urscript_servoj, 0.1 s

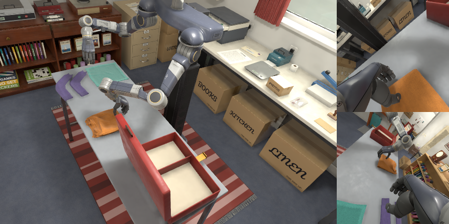R joints 80 54 -69 93 88 -94 -65, 409 -319 228, 0 0 -100, 31 95 0, 34, tips 15 23 124, 21 71 125, 4 72 125, -12 72 122, -27 74 110. L joints 15 52 -84 68 74 -97 -127, 398 54 67, 19 0 -98, 98 0 19, 44, tips 15 -17 124, 21 -76 126, 4 -77 126, -12 -77 122, -27 -79 110. Torso joints 645. Base. Camera 880 1024 1120, -49 -54 -68, -81 57 13
servoj([1.3901, 0.9495, -1.2106, 1.6230, 1.5404, -1.6402, -1.1270]) # right
rq_move(166) # right
set_thumb([0.015, 0.023, 0.124]) # right
set_index([0.021, 0.071, 0.125]) # right
set_middle([0.004, 0.072, 0.125]) # right
set_ring([-0.012, 0.072, 0.122]) # right
set_little([-0.027, 0.074, 0.110]) # right
servoj([0.2578, 0.9142, -1.4589, 1.1803, 1.2842, -1.6908, -2.2151]) # left
rq_move(138) # left
set_thumb([0.015, -0.017, 0.124]) # left
set_index([0.021, -0.076, 0.126]) # left
set_middle([0.004, -0.077, 0.126]) # left
set_ring([-0.012, -0.077, 0.122]) # left
set_little([-0.027, -0.079, 0.110]) # left
set_torso([0.645])
set_base([0.000, 0.000, 0.0000])

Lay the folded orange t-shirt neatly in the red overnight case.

rq_move(165) # right
set_index([0.021, 0.070, 0.125]) # right
set_middle([0.004, 0.071, 0.125]) # right
set_little([-0.027, 0.073, 0.110]) # right
servoj([0.2482, 0.9078, -1.4599, 1.1586, 1.2790, -1.6783, -2.2275]) # left
rq_move(137) # left
set_thumb([0.015, -0.017, 0.125]) # left
set_base([0.000, 0.000, -0.0001])
